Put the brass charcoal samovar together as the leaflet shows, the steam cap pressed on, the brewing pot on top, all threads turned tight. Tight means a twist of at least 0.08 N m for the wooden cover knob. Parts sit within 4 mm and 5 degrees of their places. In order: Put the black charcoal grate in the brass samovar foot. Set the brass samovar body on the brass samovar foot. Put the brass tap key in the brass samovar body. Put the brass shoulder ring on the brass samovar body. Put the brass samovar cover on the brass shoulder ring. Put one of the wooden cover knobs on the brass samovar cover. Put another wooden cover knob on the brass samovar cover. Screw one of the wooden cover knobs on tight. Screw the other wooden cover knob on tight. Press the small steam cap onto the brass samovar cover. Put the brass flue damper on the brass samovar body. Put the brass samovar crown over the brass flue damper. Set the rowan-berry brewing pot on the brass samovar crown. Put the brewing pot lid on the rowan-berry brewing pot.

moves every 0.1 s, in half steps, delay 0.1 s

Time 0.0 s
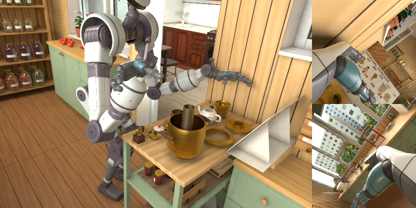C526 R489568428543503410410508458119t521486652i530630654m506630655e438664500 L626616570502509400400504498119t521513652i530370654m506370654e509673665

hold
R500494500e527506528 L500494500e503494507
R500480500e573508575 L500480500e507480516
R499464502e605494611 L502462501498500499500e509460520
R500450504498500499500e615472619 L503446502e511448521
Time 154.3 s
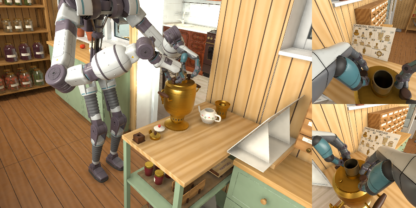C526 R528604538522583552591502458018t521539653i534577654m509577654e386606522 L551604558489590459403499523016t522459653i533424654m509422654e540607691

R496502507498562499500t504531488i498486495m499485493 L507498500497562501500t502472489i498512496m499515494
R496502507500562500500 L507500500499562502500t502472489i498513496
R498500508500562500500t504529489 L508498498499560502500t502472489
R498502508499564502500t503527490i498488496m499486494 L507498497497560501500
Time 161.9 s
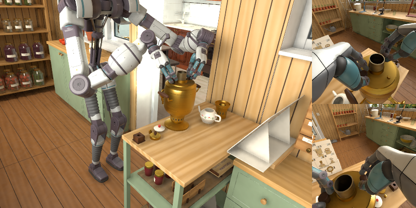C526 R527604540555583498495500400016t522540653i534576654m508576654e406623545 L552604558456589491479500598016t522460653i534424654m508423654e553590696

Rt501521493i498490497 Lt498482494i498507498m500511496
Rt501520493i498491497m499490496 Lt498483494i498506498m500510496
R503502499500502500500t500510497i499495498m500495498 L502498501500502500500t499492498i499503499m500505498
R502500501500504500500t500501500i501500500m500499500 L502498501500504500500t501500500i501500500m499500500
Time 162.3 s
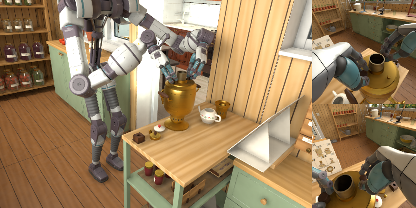C526 R527604540555583497495500400016t522539653i534576654m509576654e407623545 L552604559456590491479500598016t522460653i533424654m509422654e553590696

R502500501500506500500t500499500i500501500m500501500 L502498501500506500500t500501500i501500500m500499500
R502500501500506500500 L501498498500506500500t500501500i500499500
R501500498500492500500i499501500m500501500 L500498500500494500500i500499500m500499500
R500500496500470500500t500499500i500501500m500501500 L501498503500472500500t500501500i500498500m500499500
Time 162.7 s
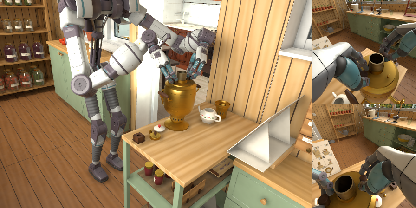C526 R528604540555584497494500400020t522538653i534578654m509578655e407623546 L552604558456590491480500598020t522462653i534423654m508421655e553590695

R500502493500450500500t501496500i500504500m500504500e434482455 L497500505500452500500t500502500i500497500m500497500
R498500492501434498500 L494500506500440500500t500503500i500497500
R499498490503426499500t500498500 L492502505500434500500
R499500490503424499500 L492504505502430501500
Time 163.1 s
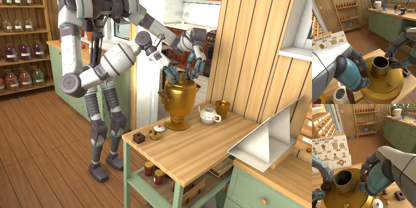C526 R528604539550584520536501407027t522534653i534581654m509582655e393618535 L552603559463590476444499583026t522465653i534419654m508418655e550592703

R504500490501424498500 L493504503503430499500t499501500
R505498489502424497500 L495502501501430498500i499499500
R505498489504426498500 L493500500501428498500
R506498490504426498500i499501500 L491500499501428498500m501500500
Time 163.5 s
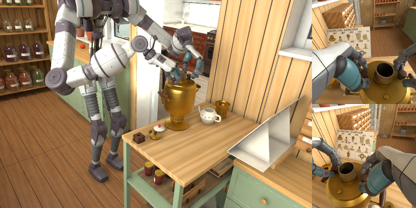C526 R528605539532584544579502439027t522534653i534582654m509582655e385607523 L552604559479590461411498545027t521466653i533418654m508418655e545600699

R507496493504430498500 L491500499501434498500e476536432
R506498494504438498500 L493504500503442499500e479528431
R505498496501456498500 L496502500503458499500
R503498499501478498500
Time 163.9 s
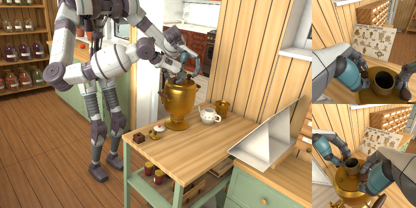C526 R528604538512583554597501477028t522534653i533583654m509582655e389599517 L551603559496590456400499505028t521466653i533418654m509418655e540607687

hold
R499500502
hold
hold
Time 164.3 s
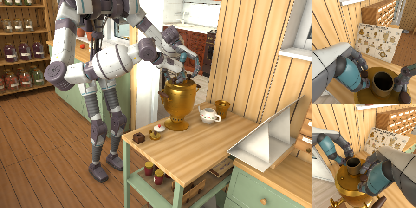C526 R528604538510583555598501480028t522534653i533583654m509582655e390599517 L551603559498590456400499504028t521466653i533418654m509418655e540607685

hold
L501502498
hold
hold
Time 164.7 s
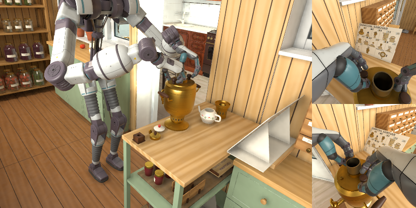C526 R528604538510583555598501480028t522534653i533583654m509582655e390599517 L551604559497590457400499504028t521466653i533418654m509418655e540607685

hold
R502500501500496500500t499503500i500497500m500496500 L501500498500496500500t500497500i500502500m500504500
R502500501500494500500t499504500i500495500m500495500 L501500498500494500500t500495500i500503500m500505500
R503500499500494500500t500504500m500495500 L501500498500494500500i500503500m500506500
R500500500500498500500t500504500i500495500m500499500 Lt500496500i500504500
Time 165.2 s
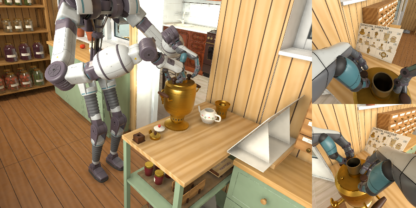C526 R528604538509583555598501483022t521537653i533579655m509579655e391599517 L551604559499590456400499501022t521463653i533420654m509421655e540607684

R497500501500516500500t500504499i500498500m500497499 L502500501500514500500t500501500m500500499
R495500501500534500500t501513496i499495498m500493497 L503502499500532500500t500499499i500501500m500502499
R492500505500550500500t502522493i499491497m500489495 L504502500500548500500t501487496i500503499m499508497e524472561
R494500506500558500500t503525491i498489495m499487494 L506500501500556500500t502475492i499509497m499513496
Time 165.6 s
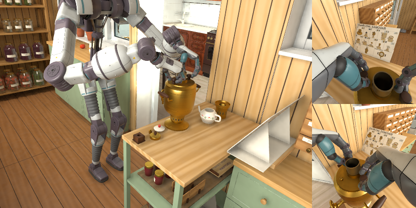C526 R528604538517583553595501468017t521539653i533577654m509577654e386601518 L551604558493590458401499515020t522463653i533423654m509422654e542604690

R494500506500562500500t503527490i498487496m499486494 L506498501497560501500t503466487i498514495m499517493
R494502506500564500500t503527490m499485494 L506500501497562501500
R496502507499564502500t503528489i498486495 L507498500497562501500t502469489
R498500508499562502500 L505498499499560502500t501472490i498512496
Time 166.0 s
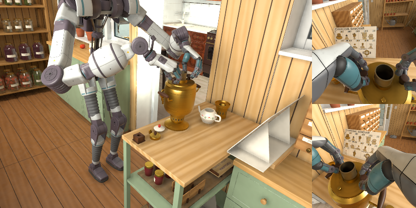C526 R527604539538583541571502430016t521540652i533576654m509577654e384609525 L552604559476590465416499555015t523460653i533424654m510424654e548597701

R498500508497564501500t503526491i498488496m499486494 L507498497498560503500t501474491i498511497m498514494
R498500508497564501500t503524491m499487494 L507500497498562503500t500477492i498509497m499513495
R499502509499564502500e565536551 L507500497497562501500t500480493i499508497m499511495
R500502507499562502500t503522492i499490496m500488495e573528549 L504500498497560501500t499482494i499507497m500510496
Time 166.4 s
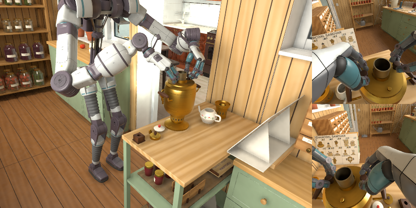C526 R527604539552583520533501406016t521540652i533576654m508577654e393618536 L552604559462590478447499585016t523460653i533424654m509424654e552590702

R501500505499556502500t503521493m500489496 L504500498499552502500t499484495i499506498
R501500505499546502500 L502498497499544502500
R502500504499528502500i498490497 L501498498499526502500t499482494i499508498m499511496
R501500503t502519494i498491498m499490496 L501498498499510502500
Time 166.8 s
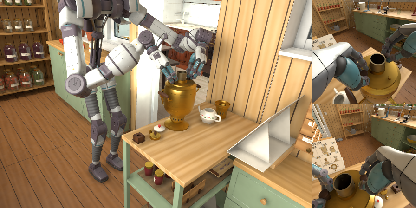C526 R528604540556583500497501400016t522540652i534576654m509577654e405622544 L552604558457590491480500598016t523460653i533424654m509423654e554588696

R499500502499502502500t502521493i498490497m499489495
Rt502520494i498491497
Rt501515496i499493498m500492497 Li498507498
Lt499483495m500510496
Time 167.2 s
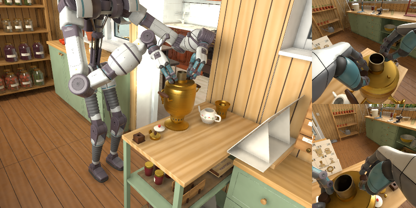C526 R527604540555583498495501400016t522540653i533576654m509576654e406622544 L552604558456590492481500598016t522460653i534424654m509423655e554588696

L499500502
L499498502
Lt499483495i499506498
Rt501514496i499494498m499493497 Lt498484495
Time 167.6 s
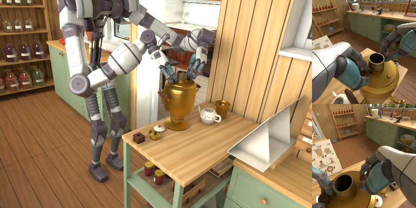C526 R527604540555583498495501400017t522539653i534576654m509577654e406622544 L552604559456590492481500598016t522460653i533424654m509423655e554588696

Lm500509497
hold
R500500500500502500500t500507498i499497499m500497499 L500498500500502500500t499492498i500503499m500505498
R500500500500504500500t500499500i500500501m501500500 L500498500500504500500t501500500i500501500m500501500
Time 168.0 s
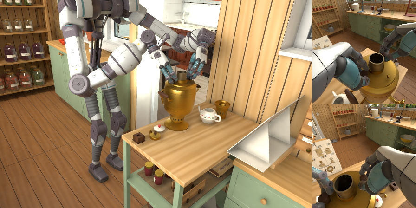C526 R527604540555583498495501400017t522539653i534577654m508577654e406622544 L552604559456590492482500598017t522460653i533424654m509423655e554588696

R500500500500506500500i500501500m501500500 L500498500500506500500t500501500i500499500m500500499
R500500500500506500500m500501500e510496499 L500498500500506500500m500499500
R501500498500494500500t500499500i500501500e492494486 L500498500500494500500t500500499i500499500
R500500496500470500500i500501500m500501500e464488471 L501498503500472500500t500500499i500498500m500499500
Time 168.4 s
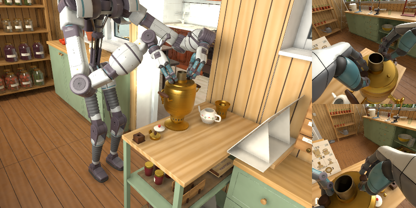C526 R528604540555583497494501400021t522537653i534578655m509579655e406621544 L552604559456590493483500599021t522463653i533423654m509422655e554587695

R500500493500448500500t500497500i500503500m500503500 L497500505500452500500t500503500i500496500m500496500
R498498492500434500500m500504500 L494500506500438500500t500503500
R498498492500428500500e416462437 L492502505500430500500t500503500
R500498488501426498500i500501500 L492502505500428500500
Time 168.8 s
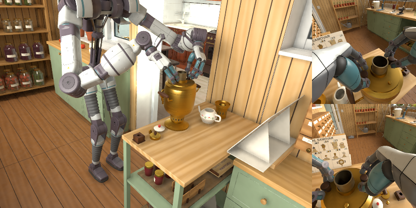C526 R528604540550584520536501407026t521535653i534581655m509582655e393616533 L552604559462590476445499583027t522466653i533419654m509418655e552590703

R503498488502424497500i500501500 L495502504501428498500
R504500490504424498500t500499500 L495504501501428498500
R504498490504424498500m500499500 L493502500501428498500i500499500
R505496491504424498500 L493500500501428498500
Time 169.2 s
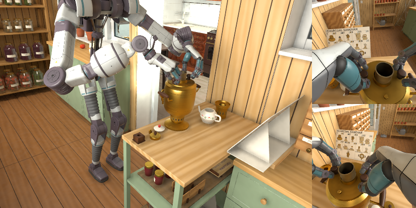C526 R528605539532584544579502439028t521534653i534582655m509583655e384605521 L551604559479590461411499545028t522466653i533418654m509418655e547598700

R506496490504430498500 L493500500501432498500
R507498493501438498500 L493500500503440499500e479530426
R505498496501456498500 L496502500503458499500
L498500499504480498500
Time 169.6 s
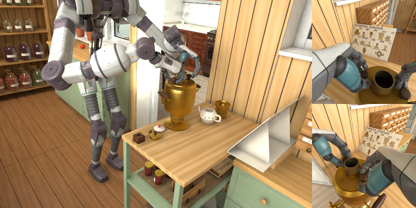C526 R528604538511583554597501477028t521534653i534582655m509582655e388597515 L551603559496589455400498505029t522466653i533418654m509418655e542605687

R502498501503494499500
hold
hold
L500502500500500500500
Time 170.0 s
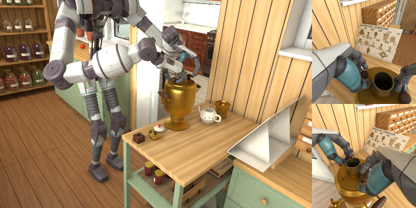C526 R528604538510583555598501480028t521534653i534582655m509582655e389597515 L551603559498590457400499503029t522466653i533418654m509418655e542605686

Rt500503500i500497500m500496500 L500502500500498500500t500498500i500502500m500505499
R500500500500496500500t500504500i500495500m500495500 L500502500500496500500t500496500i500504500m500506499
R502500501498494499500m500495500 L499502497500494500500
R502500501498494499500t500503500i500495500m500500499 L499502497500494500500t500497500i500504500m500504500
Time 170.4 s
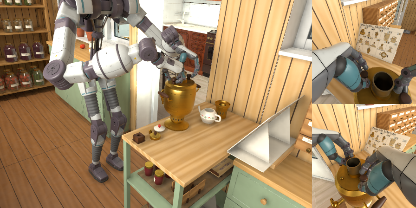C526 R528604538509583555598501482021t521537653i534578655m509578655e390597515 L551604559499590456400499500022t522464653i533421654m509422654e541605685

R500500500500506500500t500503500i499498500m500497499 L500502500500506500500t500502500i500504500m500499500
R497500501500524500500t501513496i499494498m500493497 L502502501500524500500t500495499i500502500m500503499
R493502503500542500500t502522493i498491497m500489496 L504502500500542500500t501482494i499507497m499509496
R492502505500554500500t503524492i498490496m499489496 L504498500500554500500t503469489i498512495m499515494e526466565
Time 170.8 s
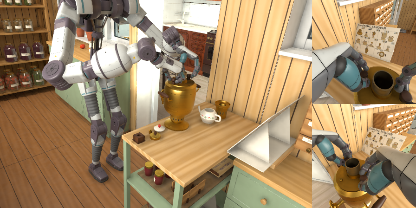C526 R528604538517583553595501468017t521539653i534575654m509576654e386598516 L551604559493590458401499515018t522462652i533424654m509423654e543604690

R493502507500560500500t503524492i498489496m499488495 L506498501500560500500t503468488i498514495m499516493
R494502506500562500500t503526490i498488495m499487494 L507498500499562502500i498514495m499516493
R496502507500562500500t503527490i498487495 L507498500498562503500
R496502507500562500500t503526491i498488496 L508498498496562502500t502470488
